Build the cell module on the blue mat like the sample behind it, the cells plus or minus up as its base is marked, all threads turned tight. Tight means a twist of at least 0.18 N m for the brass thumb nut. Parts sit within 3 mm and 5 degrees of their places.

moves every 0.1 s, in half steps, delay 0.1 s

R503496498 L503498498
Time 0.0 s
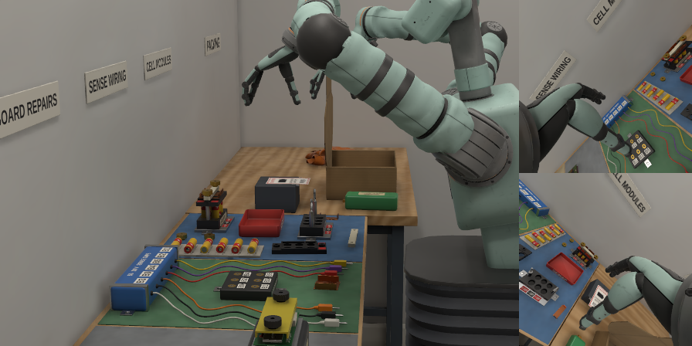C512 R543565785500600500402500518080t513490603i518589604m503590605e639533788 L505555689500600500598500482080t513510603i518411604m503410605e526521610

Rm500499500
Ri498500500m500484499
Ri496500500m500463488
Ri496500500m501453468 L500496497
Ri497500500m502464463
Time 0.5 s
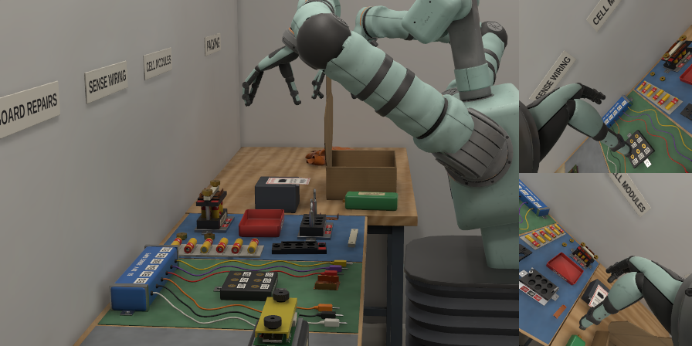C512 R543565785500600500402500518073t513490603i515589604m503563600e639533788 L505555689500600500598500482080t513510603i518411604m503410605e526521610

Rm501483472
hold
Rm500498494
Rm500500496
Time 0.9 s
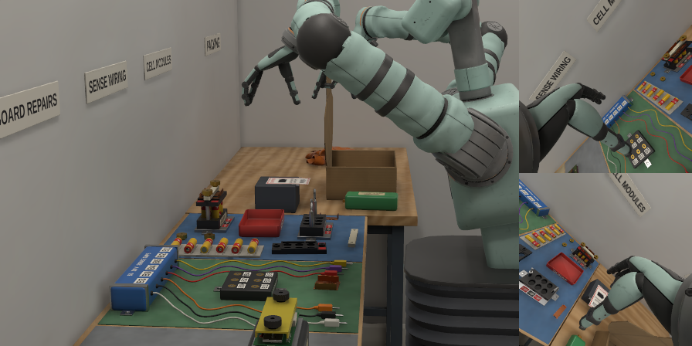C512 R543565785500600500402500518060t513489603i513589604m505536565e639533788 L505555689500600500598500482080t513510603i518411604m503410605e526521610

Lm500501500
Li498500500m500516499
Li496500500m500537488
Li496500500m501547468
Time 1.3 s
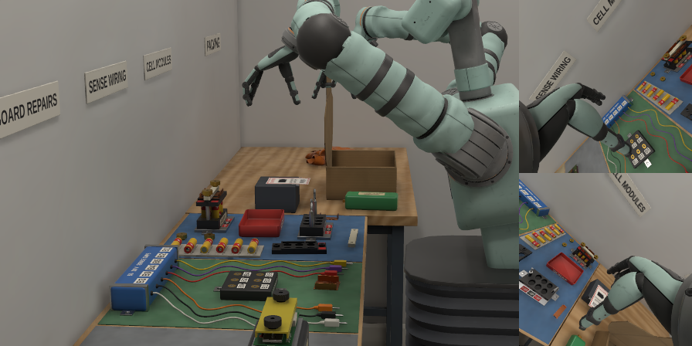C512 R543565785500600500402500518061t513489603i513589604m505537562e639533788 L505555689500600500598500482078t513510603i516411604m503428603e526521610

Li497500500m502536463
Lm501517472
hold
Lm500502494
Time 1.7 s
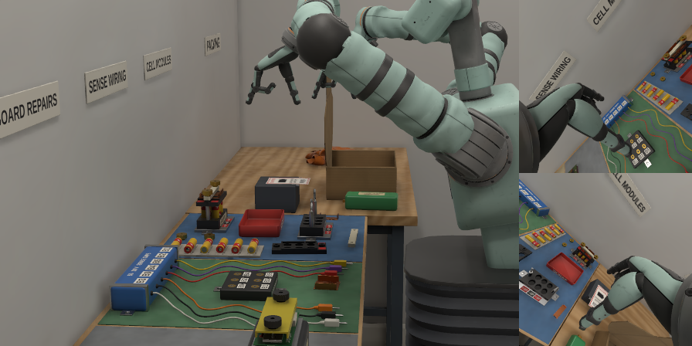C512 R543565785500600500402500518061t513489603i513589604m505537562e639533788 L505555689500600500598500482061t513510603i513411604m505463567e526521610

Lm500500496
B499499496
B498497484
B495494469
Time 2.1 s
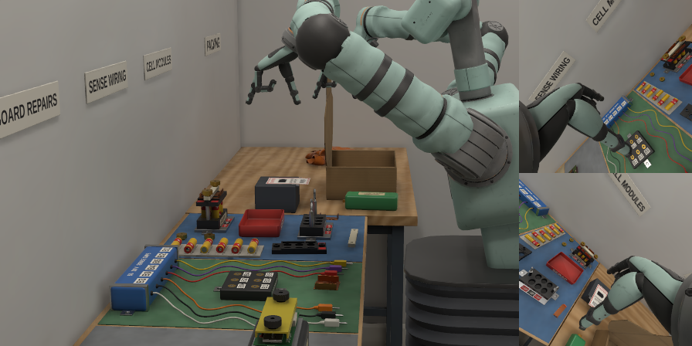C512 R545565786500600500402500519061t513489603i513589604m505537562e640533788 L505555690500600500598500481061t513511603i513411604m505464563e526521611

B492492456
R507498502 B491490445
B490488436
B488487431
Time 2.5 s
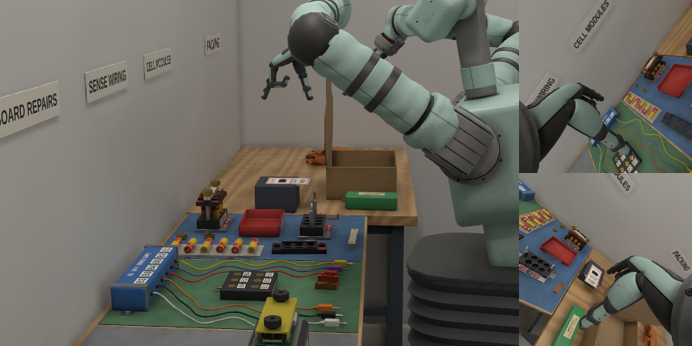C512 R572565801500600500407500536061t513489603i513589604m505537562e666533786 L516555714500600500593500464061t513511603i513411604m505463562e523521632

B488487431
B489488434
B490489439
B491491448
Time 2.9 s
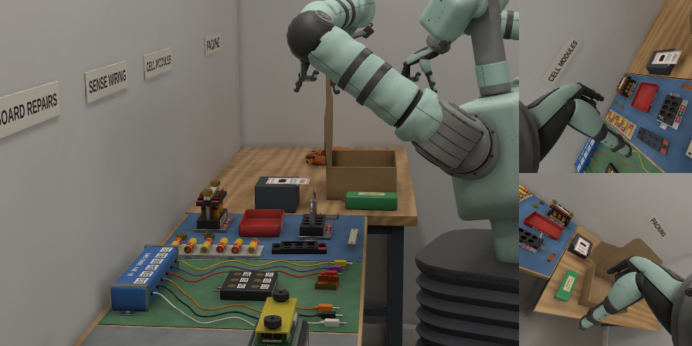C512 R602565812500600500415500552061t513489603i513589604m505537562e689533781 L531555736500600499585500448061t513511603i513411604m505463562e523521651

B493493461
B496495475
hold
hold
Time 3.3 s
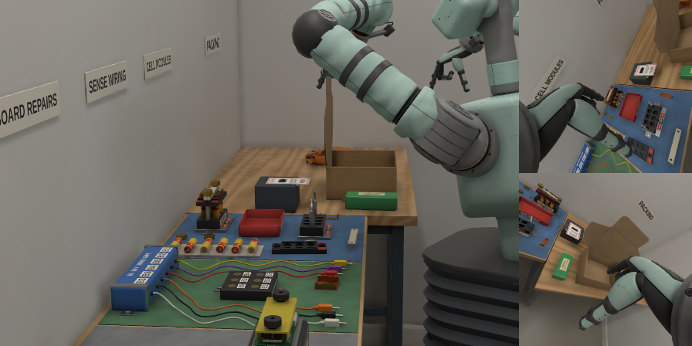C512 R621565815500600500421500561061t513489603i513589604m505537562e706533774 L542555747500600500579500439061t513511603i513411604m505463562e525521666

hold
hold
hold
hold
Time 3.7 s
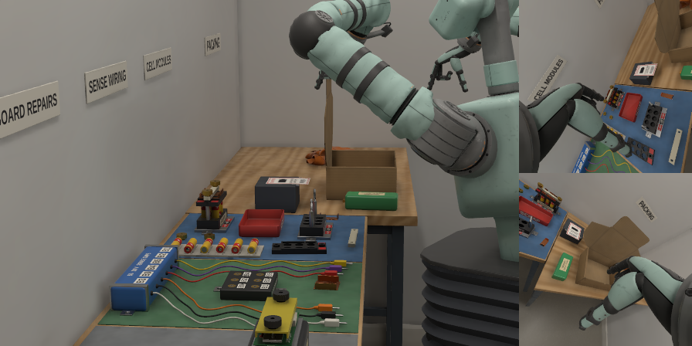C512 R619565815500600500420500561061t513489603i513589604m505537562e706533774 L541555746500600500579500439061t513511603i513411604m505463562e525521666

hold
hold
hold
R480502483498492504500t500505501i500495501 L480498483500496500500t500495501i500505501
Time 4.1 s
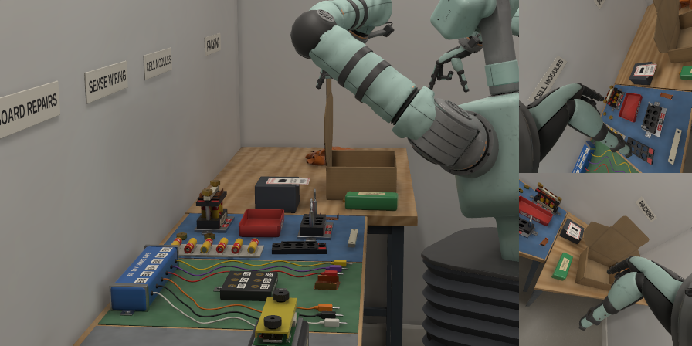C512 R620565815500600500420500561061t513489603i513589604m505537562e706533774 L542555747500600500579500439061t513511603i513411604m505463562e525521666

R457510469494484509500t500511501i500490501 L457496469500494500500t500489501i500510501
R435516456492476513500t500512501i500488501 L436496458500490500500t500488501i500512501
R418522446492470516500t500513500i500487500 L422500448500488500500t500487500i500513500
R407526442490466517500t500512500i500487500 L414508444500486500500t500488500i500513500
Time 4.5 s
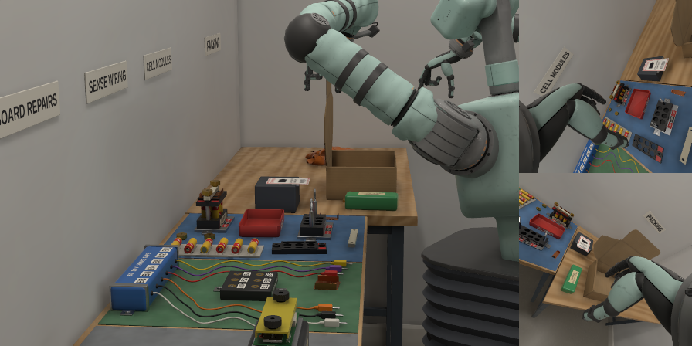C512 R608569808493600495413496549044t513500605i513577605m505537562e704535779 L531555740500600500583500444044t513500605i513422605m505463562e522523660

R402528438489462518500t500512500i500488500 L411520444500484500500t500488500i500513500
R401528437488462521500t500502500i500499500 L420542450500482500500t500487500i500512500
R401528437488462521500t500505500i500496500m501500499 L432562456500482503500t500498500i500502500
R398530436488462521500t499500500m501500500 L447580462500482503500t500495499i500505499m500500499
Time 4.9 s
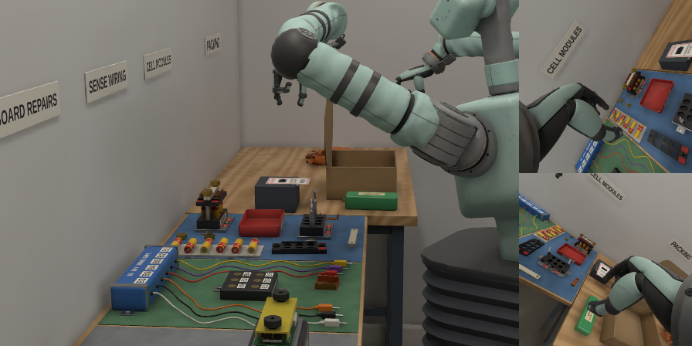C512 R586575794482597484404486523029t513511605i513567605m505537562e692543794 L512563729501600500589500455022t513485605i513438605m505463562e516529647

R398530436488462521500t500503500i500495500 L457594469500482500500t500500499i500503500m501500500e476552481
R399530438488464521500t500504500i499496500e395566550 L465602476500484500500t500497500
R399530438488464521500t500505500 L473606480500484500500t500501500i500499500
R398530436488462521500t500501500i499500500 L476606481500484500500t500495500i500504499m500500499
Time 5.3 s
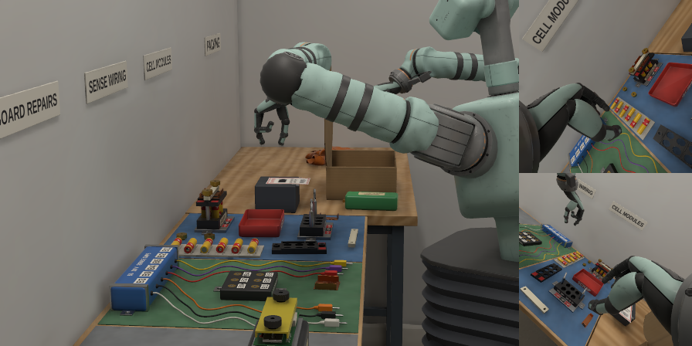C512 R563582781475592469404473497023t513514605i513562605m506537562e671557808 L503585723500600500594500467019t513484604i513440605m506464562e511539641

R398532436488462521500t500505499i501494499m500500499 L476606481500486500500t500499500i499500500m499500500
R398530436488464521500t500502500i500499500m499500500 L477604482500486500500t500498500i500501500
R399530438488464521500t500504499i501496499 L478604484500484500500t500494499i500506499m500500499
R404530442490466520500t500500501i500502500 L478600487500486500500t500499500i500501500m500500501
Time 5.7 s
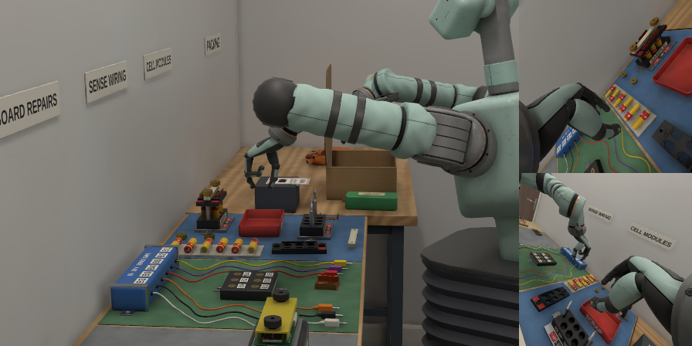C512 R540589767473584453413458473017t513518604i513559605m505537562e644575811 L497609720500600499598500478017t513482604i513441605m505464562e507550641

R413528447490470517500t500499500 L480590490501488502500t500495499i500505499m500500499
R431520457492476516500 L489572498501490502500t500502501i500496501m500500501
R451514467494482512500 L494552505501492502500
R477506482498490507500 L499526506
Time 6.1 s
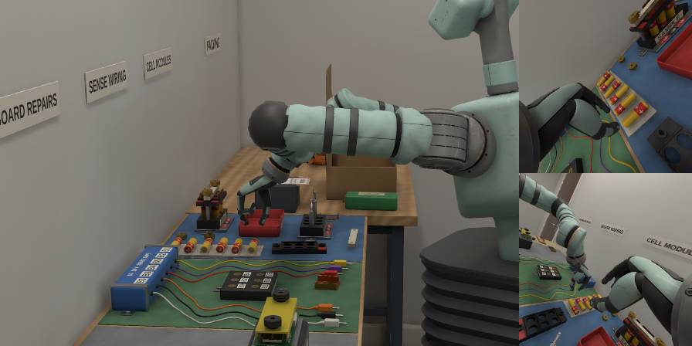C512 R522594756476577441426446459019t513517604i513560605m505537562e621590802 L493628719500600500599500487013t513479604i513443605m505464562e505561644

R495500494 L502506503500498500500
L504496499
hold
hold
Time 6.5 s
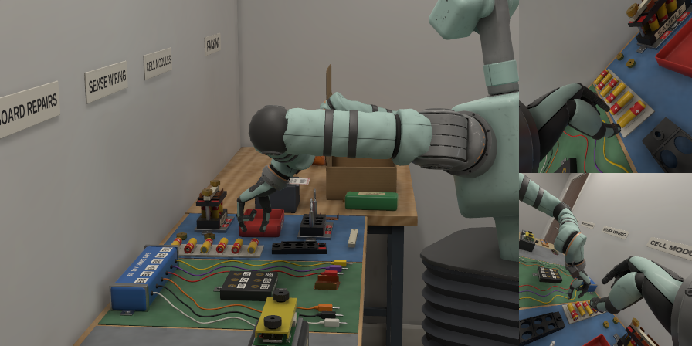C512 R520595755476577440429444457019t513517604i513561605m505537562e617592798 L493631719500600500599500489016t513481605i513441605m505464562e505563646

L500496500
hold
R504496499
hold
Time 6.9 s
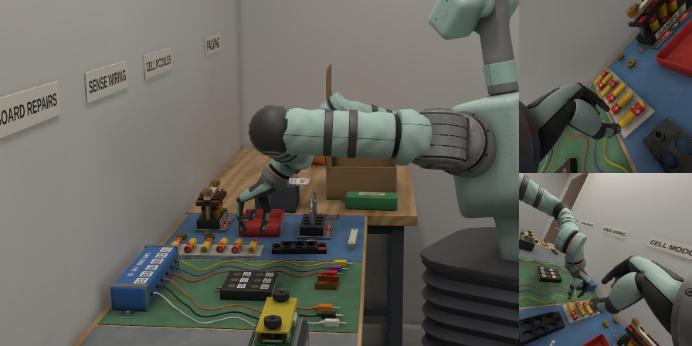C512 R520595755476577441429444457019t513517604i513561605m505537562e617592798 L493631719500600500599500489016t513481605i513441605m505464562e505563646

hold
hold
L500510507
L500524517
L500534517
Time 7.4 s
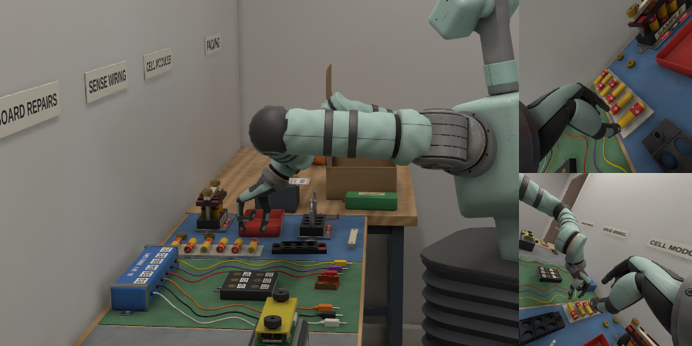C512 R521595755476577441429444457019t513517604i513561605m505537562e617592799 L492632721500600500599500489016t513481605i513441605m505464562e505565648

L500538513t500497500i500503500
L502534506t500495499i500504499
L503524500t500497500i500502500
L502510499t500495500i500504500
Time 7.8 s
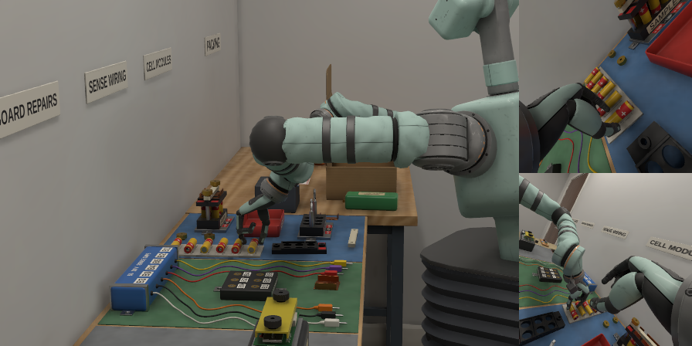C512 R520595755476577441429444457019t513517604i513561605m505537562e617592799 L492641723500600500599500489012t513478604i513443605m505464562e505570651

hold
Lt500496500i500504500
Lt499500500i500501500
Lt500496499i500504499m500500499
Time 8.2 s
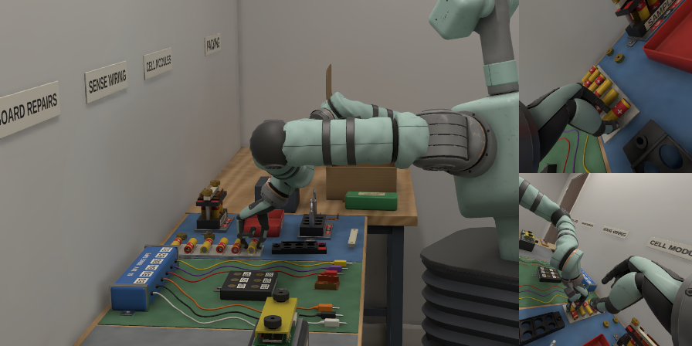C512 R521595755476577441429444457019t513517604i513561605m505537562e617592799 L492642723500600500599500488007t513475605i513446605m505464562e506571651

Lt501491497i501509497m500500497
Lt501487496i501512496
L503492500m500500497
L503472500503500500500m500500497
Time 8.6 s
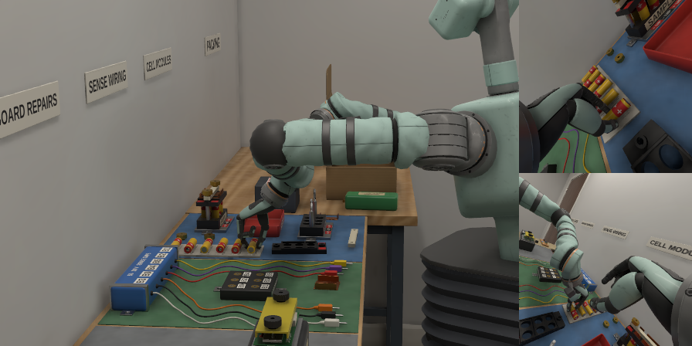C512 R520595755476577441429444457019t513517604i513561605m505537562e617592799 L492642723500600500599500489005t513473604i513448605m505464560e505571651

R502500496 L506450501504502499500
L520438510519506496500m500500497
R502500496 L536436521536510491500
R502500496 L544440529546514488500
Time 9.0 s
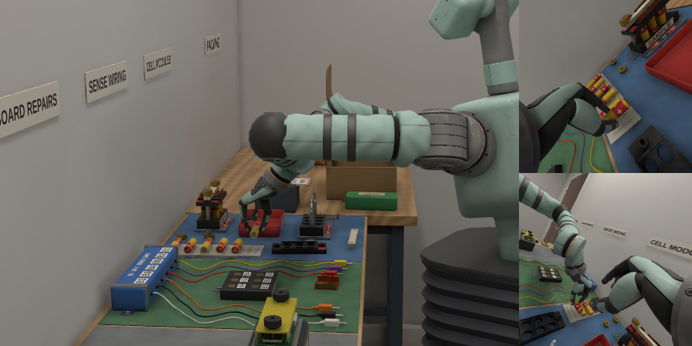C512 R520595754476577441429444457019t513517604i513561605m505537562e617593798 L496629727504599515599499484005t513473604i513448605m505463556e505566645

R502500496 L548444531552516486500m500500498
R501502494 L551446535555516487500
R500504493 L551450535555516487500
R500506493 L547454533550516487500m500499498e502520466
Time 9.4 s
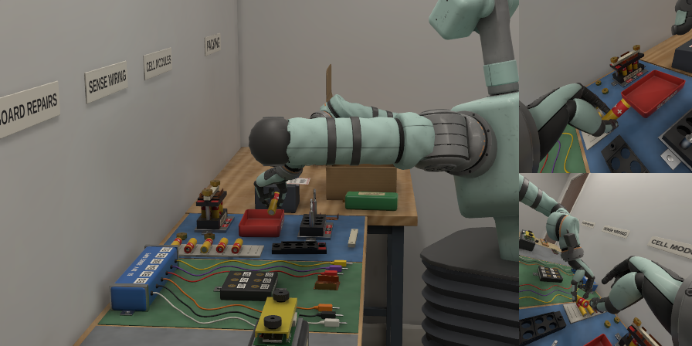C512 R520596753476577441429444457019t513517604i513561605m505537562e616593798 L507618735517585551596498472005t513473604i513448605m505463554e505568635

R500506493 L543458531546516488500
R500506493 L535464524537512490500
R501504494 L528474517527508493500
R502500496 L516486508516506495500
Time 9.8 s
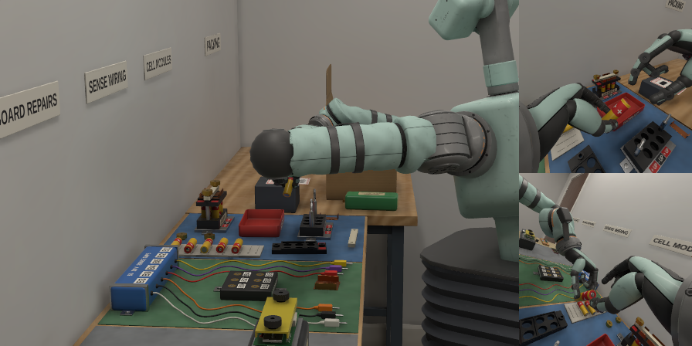C512 R520598752476577441429444457019t513517604i513561605m505537562e616595798 L514610741527568568593500463006t513473604i513448605m505462553e506572631

L507494502506502498500
hold
hold
L502498499
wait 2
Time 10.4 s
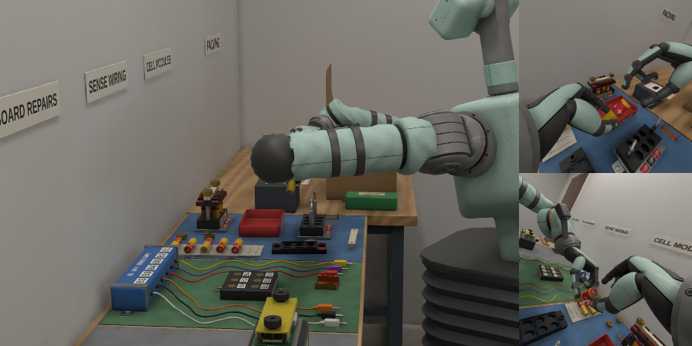C512 R519599752476577441429444457019t513517604i513561605m505537562e616595797 L515609742529564571592500462006t513473604i513448605m505462553e506574630

L504496499
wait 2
L502496499
hold
R501500494
R500508487497502502500
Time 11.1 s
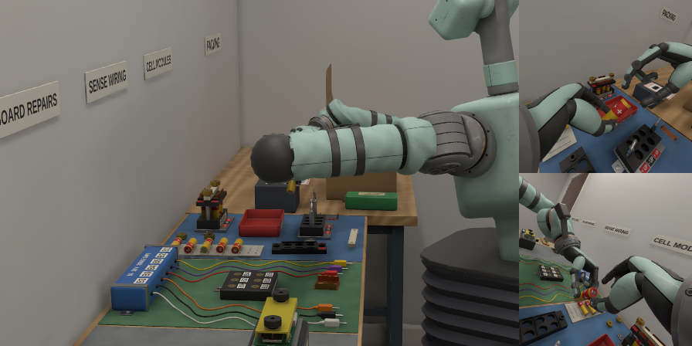C512 R519599752476577441429444457019t513517604i513561605m505537562e616595797 L516609742529564571592500462006t513473604i513448605m505462553e506574630

R500514483t500501500i500499500
R498516484498500501500t500505500i500497500
R499512488t500502500i500499500
R500506493t500507500i500495500
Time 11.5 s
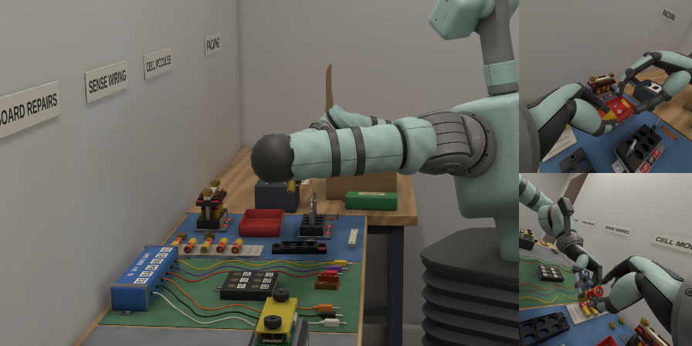C512 R519602749475575439429443459017t513518604i513560605m505537562e616598796 L516609742529564571592500462006t513473604i513448605m505462553e506574630

Rt500504500i500491500
R502498499t500504500i500494500
Rt500503500i500496500
Rt500503500i500501500
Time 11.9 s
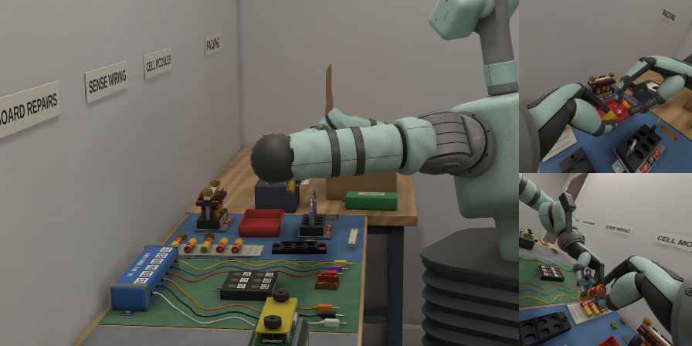C512 R518603748475575439429443459009t513523604i513553605m505537562e615598795 L516609742529564571592500462006t513473604i513448605m505462553e506574630

Rt500501500i500498500
Rt500505498i501493498m500500499
Rt501509497i502488496m501500497
Rt501511497i502488496 Lt500494498i501506498
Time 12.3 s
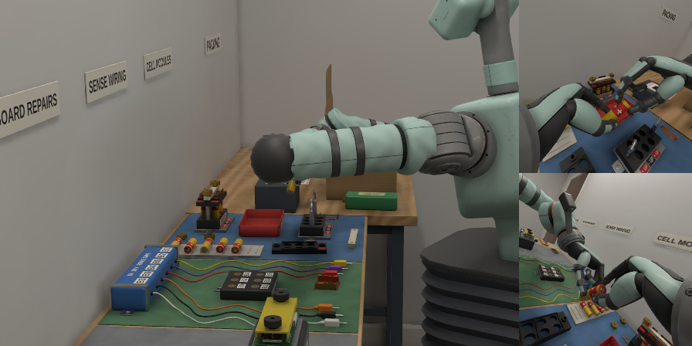C512 R518603748475575439429443459007t513525604i513553605m505537562e615598795 L516609742529564571592500462006t513473604i513448605m505462553e506574630

Rt501511497m500500497 Lt500499500i500500501
Rm500500497 Lt500501500i500499500
Lt500502500i500498500
Rm500500497 Lt500502500i500498499
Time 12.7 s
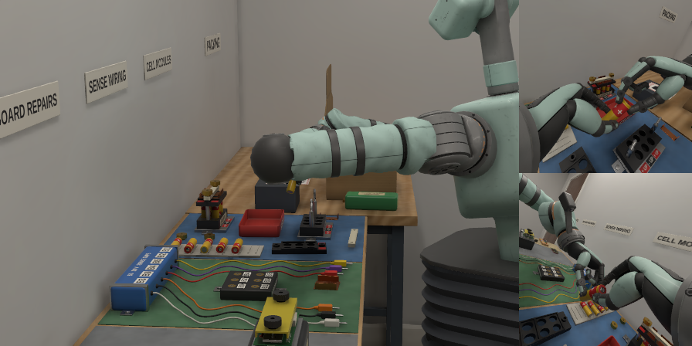C512 R518603748475575439429443459006t513525604i514551605m505537558e615599795 L516609742529564571592500462008t512475604i513446605m505462553e506574630

Lt500502500
Lt500502500m500500501
Rm500500498 Lt500502500i500499500m500501505
R508498507503500498500e502490506 L498488491t500504500i500497501
R514502522508500497500e510482513 L493474473m500500505
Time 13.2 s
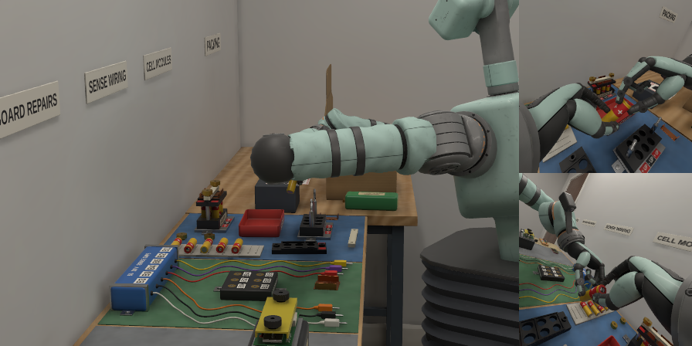C512 R518603748475575439429443459006t513525604i514551605m505537555e615599795 L516609742529564571592500462011t512477604i513444605m505463554e506574630

R520502530515502494500m500501498e513472518 L479472458492498503500m500500502
R523500528526504488500e508456521 L463488450478494507500i500499500m500500502
R520504520537504483500 L446512451463488510500m500500502
R515508514543502481500 L435536456451484511500
